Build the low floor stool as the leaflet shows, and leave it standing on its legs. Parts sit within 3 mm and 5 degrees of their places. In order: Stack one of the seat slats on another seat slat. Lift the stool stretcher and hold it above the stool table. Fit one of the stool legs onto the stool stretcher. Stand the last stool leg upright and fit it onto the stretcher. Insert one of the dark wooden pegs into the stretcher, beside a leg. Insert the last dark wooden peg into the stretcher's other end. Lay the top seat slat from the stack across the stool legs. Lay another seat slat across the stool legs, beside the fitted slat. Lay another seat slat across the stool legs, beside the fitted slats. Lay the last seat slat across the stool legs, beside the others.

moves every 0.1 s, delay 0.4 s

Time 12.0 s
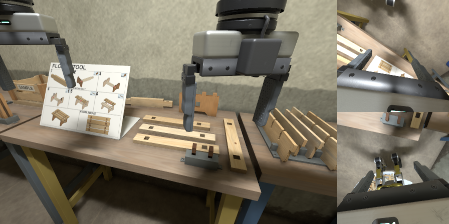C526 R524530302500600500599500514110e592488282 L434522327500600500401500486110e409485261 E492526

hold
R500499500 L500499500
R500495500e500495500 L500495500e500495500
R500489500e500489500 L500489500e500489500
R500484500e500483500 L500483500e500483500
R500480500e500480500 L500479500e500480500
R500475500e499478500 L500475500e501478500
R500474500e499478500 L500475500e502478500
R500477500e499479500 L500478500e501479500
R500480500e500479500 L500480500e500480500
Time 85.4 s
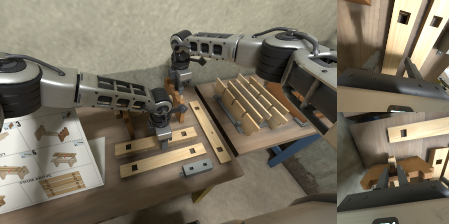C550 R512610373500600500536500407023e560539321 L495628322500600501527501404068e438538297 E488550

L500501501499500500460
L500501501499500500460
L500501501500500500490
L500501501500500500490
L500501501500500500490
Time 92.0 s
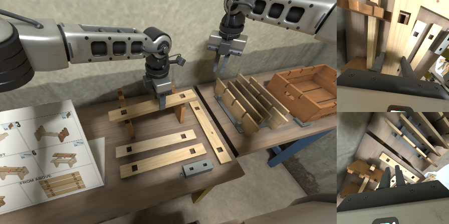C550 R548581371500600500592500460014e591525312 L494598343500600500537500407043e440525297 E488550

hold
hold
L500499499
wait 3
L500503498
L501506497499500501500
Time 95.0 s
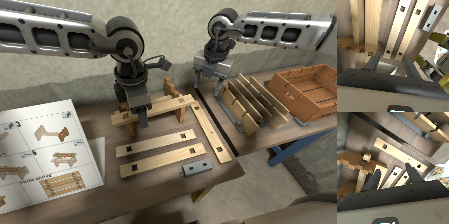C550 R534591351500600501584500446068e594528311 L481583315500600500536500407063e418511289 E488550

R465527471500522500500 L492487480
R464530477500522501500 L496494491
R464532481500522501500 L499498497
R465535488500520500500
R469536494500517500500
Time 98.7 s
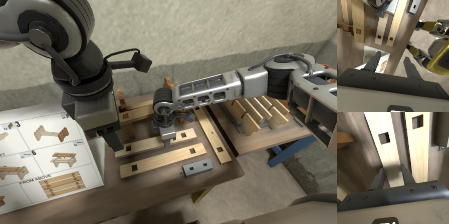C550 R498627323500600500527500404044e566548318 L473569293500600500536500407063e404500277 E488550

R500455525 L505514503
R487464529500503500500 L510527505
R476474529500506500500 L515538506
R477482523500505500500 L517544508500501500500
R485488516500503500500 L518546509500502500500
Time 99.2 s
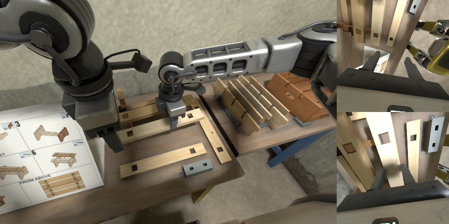C550 R503602329499600500535500406044e574534319 L473569293500600500536500407068e405500277 E488550

R493496513501501500500 L519546508500502499500
R497504515501499500500 L519546508500503499500e524525517
R497513525500496500500 L518547508
R495519533500495500500 L518546509501503500500
R496518529500496500500 L517545508
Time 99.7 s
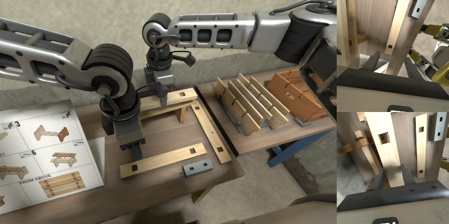C550 R495589342500600500529500404044e564528321 L481589297499600500535500406068e414510287 E488550

R497513520501497500500 L515541507500502500500
R499506510 L511531504
L506520502
L502510501
L500503500
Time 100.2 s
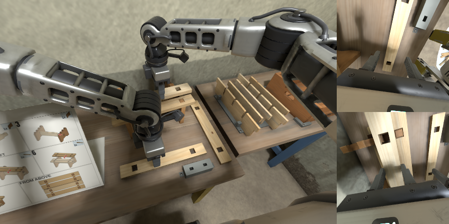C550 R493595354500600499534499406044e556532321 L491614301500600500531500405068e427526295 E488550

R500500500
hold
hold
hold
R499504500499500500500 L500506500501501499500
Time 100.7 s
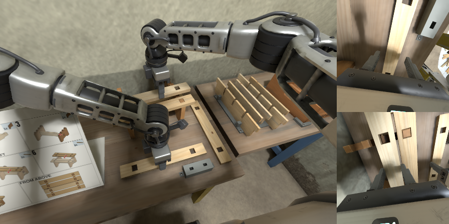C550 R492597357500600500536500407044e554533322 L494624303500600499530499405068e432533296 E488550

R498508500 L500513500
R498511500 L499516499
R499511500 L500515499
R500507500 L500509500
hold
R500499500500500501500
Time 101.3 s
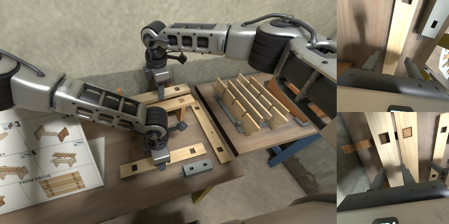C550 R492599357500600500536499407044e553534322 L494626303501600500529500404068e432534296 E488550

R500499500500500501520 L500500500500500500460
R500500500500500500500 L500500500500500500460
L500500500500500500460
L500500500500500500460
L500500500500500500490
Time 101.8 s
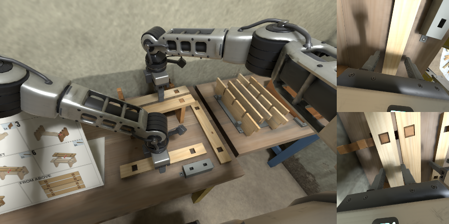C550 R492602357500600500536500407044e553536321 L494630302501600500529500404068e432537296 E488550

L500500500500500500490
L500500500500500500490
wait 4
R504494496500505500500 L500494499
R510489492500513500505 L498488498
R521486485500526500500 L494478494
R530487478500537500500 L489471489
R535491475500543500500 L486466486
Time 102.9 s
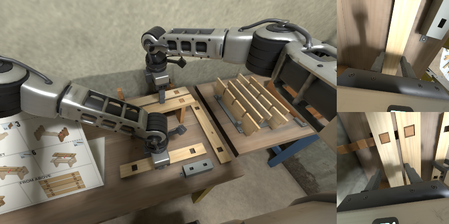C550 R492602357500600500536500407064e553536321 L494630302501600500529500404043e432537296 E488550

R535497474500545500500 L485466485e482472494
R535504475500546500500 L488474488499499501500
R536509475499546500500 L492483492
R536515475499546500500 L492486494500497500500
R536519476499545499500e536505483 L489483496500492500500
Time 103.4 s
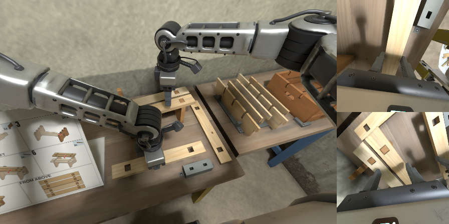C550 R503596349500600500486500401069e569532320 L489618298501600501529500404043e426529295 E488550

R536524476500541499500e532507482 L481477500500482500500
R535526477500536500500e531508480 L475472508500473500500
R528520481500524500500 L482473526500474500500
R518511488499512500500 L494476543500482500500
R509505494 L504482553
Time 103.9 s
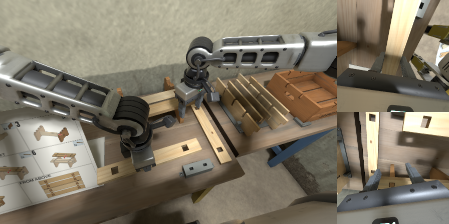C550 R522601335499600500417500444069e590534313 L484607294500600500535500406043e419520292 E488550

L510486556500501500500
L514489556500509500500
L516491555500514500500
L518494554501519500500
L518496551501522500500
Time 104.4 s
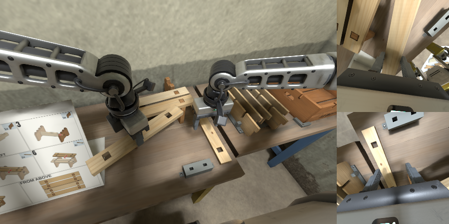C550 R535610327499600500402499479069e601537305 L477595309500600500565500424043e413514288 E488550

L514499539501519500500
L510501525501514500500
L504502512501508500500
L501500505
L500500501
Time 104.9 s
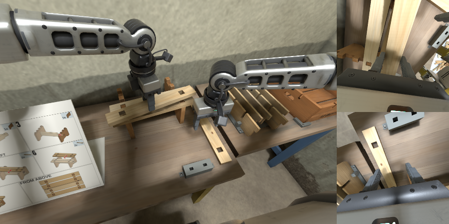C550 R535610327500600499402500478069e601537305 L486591338500600499543499410043e430520295 E488550

hold
B501500501
B509500508
B522500518
B531501525
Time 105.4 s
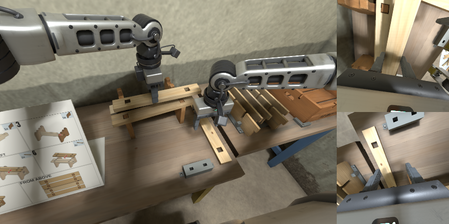C550 R535610327500600499402499478069e601537306 L488591345500600500530500405043e436522297 E488550

B529501523
B516500513
hold
hold
hold
